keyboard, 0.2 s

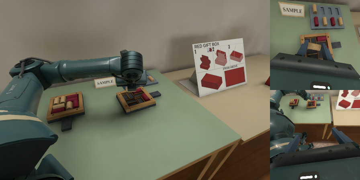R 358 33 -67, -38 62 69, 83 -10 55, 110. L -20 300 478, -6 75 66, 100 -1 10, 45. Base. Head 34 34. Camera 1248, 0 56 83, 100 0 0

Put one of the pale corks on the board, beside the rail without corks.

L> d8 f6 s23 q8 x6
